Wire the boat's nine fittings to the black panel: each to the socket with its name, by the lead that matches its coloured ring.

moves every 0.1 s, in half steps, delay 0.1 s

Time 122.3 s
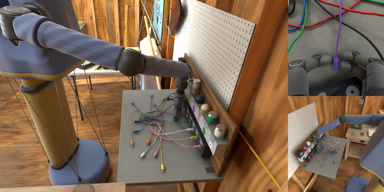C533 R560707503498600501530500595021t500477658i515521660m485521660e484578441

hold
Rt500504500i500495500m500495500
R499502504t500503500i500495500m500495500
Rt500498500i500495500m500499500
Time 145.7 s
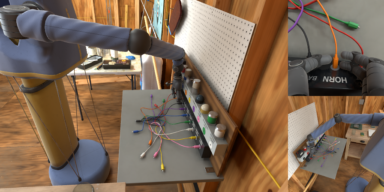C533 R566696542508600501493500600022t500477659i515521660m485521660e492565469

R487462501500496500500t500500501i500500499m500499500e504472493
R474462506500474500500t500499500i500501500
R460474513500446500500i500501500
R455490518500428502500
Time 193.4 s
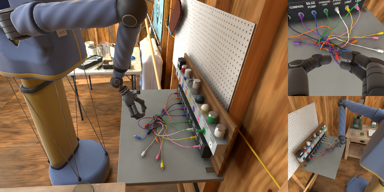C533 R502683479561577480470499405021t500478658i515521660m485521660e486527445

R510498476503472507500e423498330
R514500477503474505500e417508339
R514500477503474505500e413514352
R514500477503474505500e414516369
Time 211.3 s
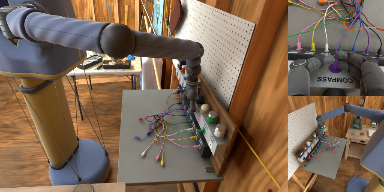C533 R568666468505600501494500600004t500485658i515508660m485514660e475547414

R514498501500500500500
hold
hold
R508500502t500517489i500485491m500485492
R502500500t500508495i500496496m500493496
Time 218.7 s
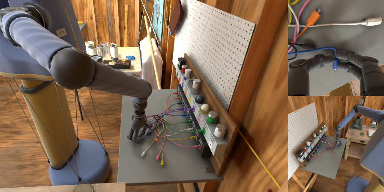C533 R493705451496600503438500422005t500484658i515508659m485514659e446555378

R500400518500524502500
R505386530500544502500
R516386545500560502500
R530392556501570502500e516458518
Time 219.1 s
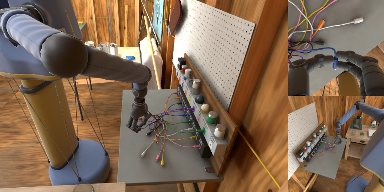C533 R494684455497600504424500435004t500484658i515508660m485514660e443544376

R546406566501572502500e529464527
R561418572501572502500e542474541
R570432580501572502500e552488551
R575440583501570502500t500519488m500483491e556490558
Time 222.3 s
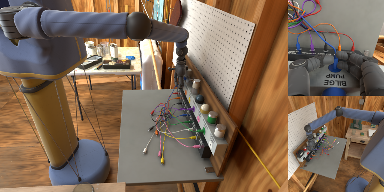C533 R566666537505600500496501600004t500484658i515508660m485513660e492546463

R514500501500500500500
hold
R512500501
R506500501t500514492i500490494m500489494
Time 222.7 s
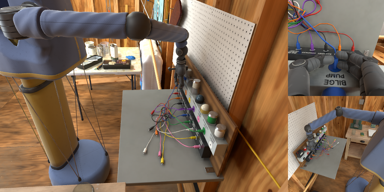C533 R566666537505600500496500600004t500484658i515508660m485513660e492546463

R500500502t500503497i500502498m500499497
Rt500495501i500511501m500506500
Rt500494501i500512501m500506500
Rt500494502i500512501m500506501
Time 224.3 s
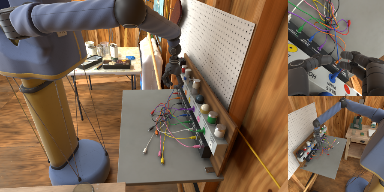C533 R549657518505600503425501567019t500479659i515521660m485520660e485527440

R449510439500416502500t500499500i500501500m500501500e476468455
R451516439500416500500
R453522440500416500500
R454530442500416500500
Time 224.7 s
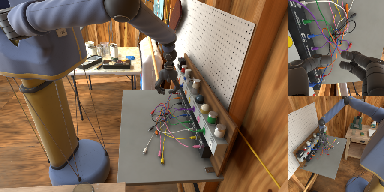C533 R538660504501600505400501508021t500478659i515521660m485521661e479519428

R456536444500416500500e487486478
R457542449500414500500e492488490
R458546451498414500500e496494493
R458554451498416500500e499502496
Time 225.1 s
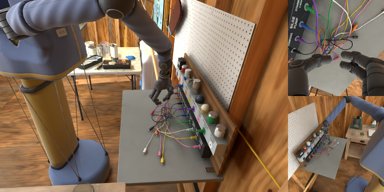C533 R529669491498600505416501446021t500478659i515521660m485521661e475515423

R460556450500416498500e500502500
R460556452500416498500
R460554452500416500500
R463552454500420500500e497546470
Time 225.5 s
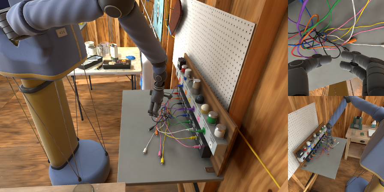C533 R520682480496600502465501406021t500478659i515521660m485521661e475514422

R466548459500426498500e483578432
R473538467500444498500e480574436
R480522479498464500500e487552460
R489508493498482500500e495530485
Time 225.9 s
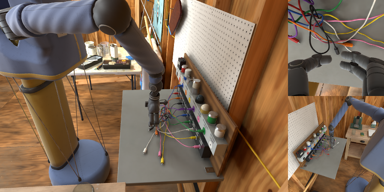C533 R514692471495600501514501401021t500478659i515521660m485521661e472526412

R497500503
R499498504
hold
hold
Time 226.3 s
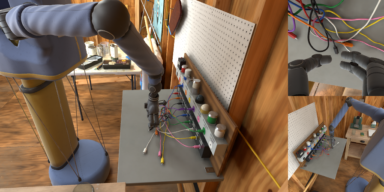C533 R513693470495600500519501402021t500478659i515521660m485521661e471529410

hold
hold
R498498501
hold
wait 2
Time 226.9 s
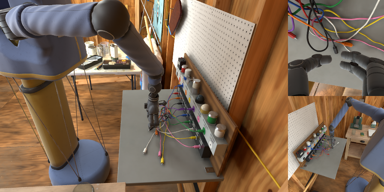C533 R513693470495600500518501402021t500478659i515521660m485521661e471529410

R498500501502492490500e485520470
R498504501505482479500e467536441
R496512499508474465500
R494516499512468458500
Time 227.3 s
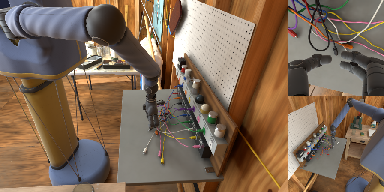C533 R513694470505600502528501404021t500478659i515521660m485521661e468532404

R498520501513472462500e433558410
R503524505513480472500e435582417
R509528504508490483500
R515528508
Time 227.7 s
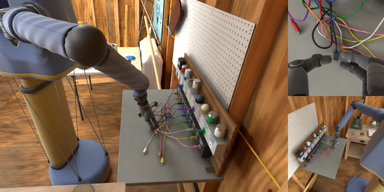C533 R514699470527595514545500411021t500478659i515521660m485521661e456543387

R514526511e485560484
R512520511e485558486
R505510503
hold
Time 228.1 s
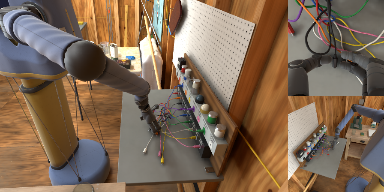C533 R517705472528595514546500411021t500478659i515521660m485521661e454553385

hold
hold
hold
hold
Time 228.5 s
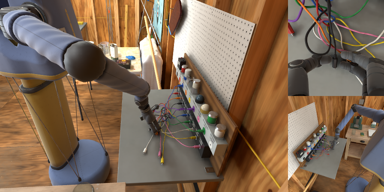C533 R517705472529595514545500411021t500478659i515521660m485521661e454554385

hold
hold
hold
R499498504t500505500i500495500m500494500
R499500506
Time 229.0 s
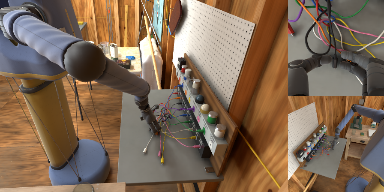C533 R517705472529595515546500411021t500478659i515521660m485521661e454554385

Rt500505500i500495500
Rt500504500i500495500m500494500
Ri500495500m500494500
Rt500498500i500495500m500500499
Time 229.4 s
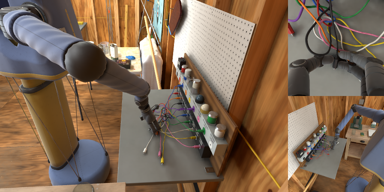C533 R517706472529595514545500411011t500483659i515516660m485516661e454554385

Ri500495500m500501499
Ri500494499
Ri500494500
Rt500502499i500499499m500499499
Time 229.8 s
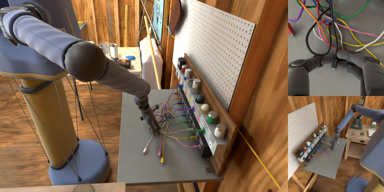C533 R517705472529595515545500411009t500481659i515511661m485515660e454554385

Rt500505498i500498499m500497499
Ri500499498
Rt500505498i500498498m500497499
Ri500497498m500496498
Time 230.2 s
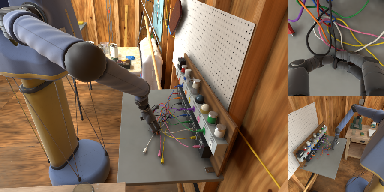C533 R517705472529595515545500411007t500482659i515509660m485514660e454554385

Rt500505498
Ri500496498
Rt500506497i500495498m500495498
R500500502
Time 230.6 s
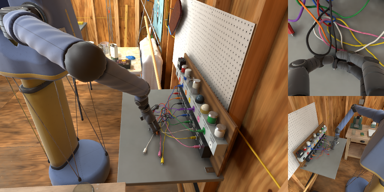C533 R517705472529595515546500411006t500483658i515510660m485514660e454554385

Rt500506497m500494498
Rt500507497i500494497
Rt500507496m500494497
Rt500508496i500493496m500493497
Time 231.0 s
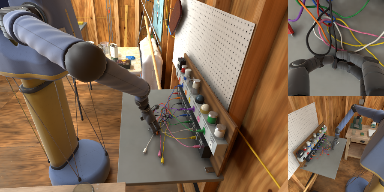C533 R517706472529595515546500411005t500484658i515509660m485514660e454554385

hold
Rt500509496
R492490500t500509495i500492496m500492496
R480478497497500503500t500510495
R469470501496504507500i500491495m500491495
R458468511496510509500t500511494
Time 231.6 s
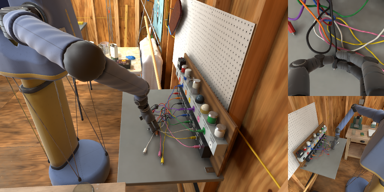C533 R515704472528595514545500411005t500484658i515509660m485513660e453552385

R443470526492520515500i500490495m500490496e512502511
R430474537491530521500t500512493m500490495e521518523
R426484544493532523500t500511494i500491495
R429492547493532521500t500509496i500493496m500492497
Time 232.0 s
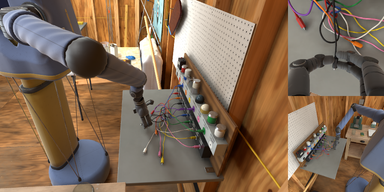C533 R503698476519598507532500405004t500484658i515509660m485513660e456552387

R434502546495530519500t500506497i500494497m500494497
R438508545498528518500t500504498i500496498m500496498
R442514544498526516500
R445518543498524516500
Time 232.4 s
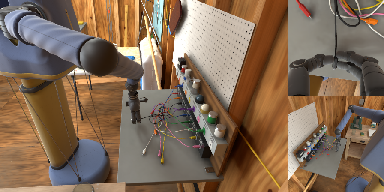C533 R488698485506600501509500400005t500484659i515509661m485513661e463555396

R452522536499520514500e520528529
R465524525500512510500
R478522515501506506500
R486522509499502504500
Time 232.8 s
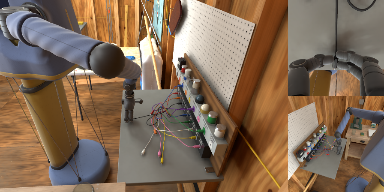C533 R478703492497600500495500400005t500484659i515509661m485514661e467561402

R490518506499500504500
hold
hold
hold
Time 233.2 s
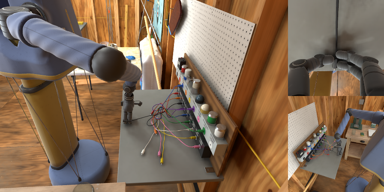C533 R476707493494600500494500400005t500483659i515509660m485513661e468564404

R503498503
R510498502500500498500t500504498m500496498
R510498502t500502499i500500499m500499499
R508498502t500497499i500507499m500504499
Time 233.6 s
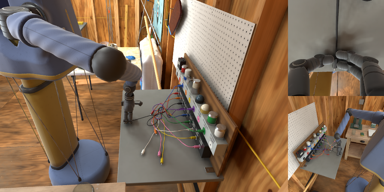C533 R478707494495600500494500400005t500483659i515509660m485513661e468564404

Rt500494500i500511499m500507499
R501498502i500512500m500507499
R500496502m500505500
Ri500503501
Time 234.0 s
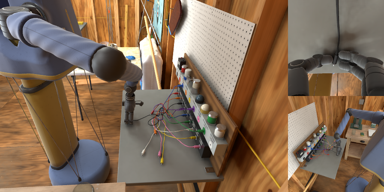C533 R479707493495600500494500400017t500479659i515518659m485519660e468564404

R500494502
R500490502
R498474501
R500456498500504500500
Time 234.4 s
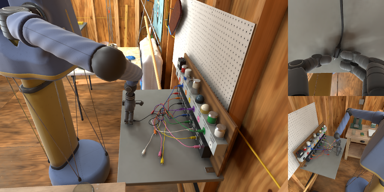C533 R479706493495600500494500400021t500477659i515521660m485521660e468563404

R514436485500518500500
R531426466500536500500
R548440444500556500500e461458448
R562462428498572500500
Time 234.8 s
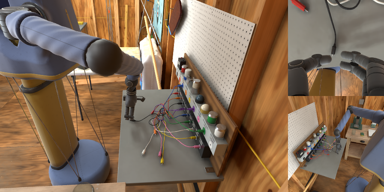C533 R482694489496600501479500402021t500477659i515521660m485521660e464555398

R569472424498578500500
R569474424499580498500
R576482431497580497500
R581498443496578499500e492508492
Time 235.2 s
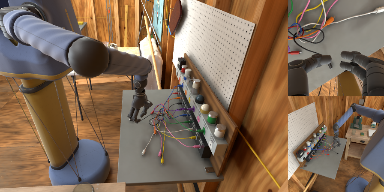C533 R497687473498600503429500429021t500477659i515521660m485521660e455551386

R586518465496572499500
R584534483497564497500
R565536495497546497500
R543526502497526497500
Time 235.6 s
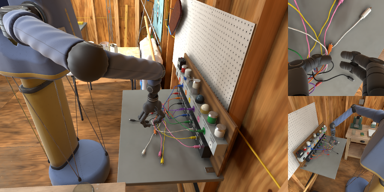C533 R515690463499600501403500477021t500477659i515521660m485521660e456556388

R519512505497512497500
hold
hold
R497496503500498500500
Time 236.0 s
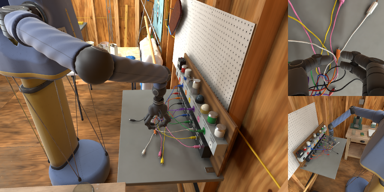C533 R521694463500600499400500490021t500477659i515521660m485521660e458559391

R499498504
hold
hold
hold
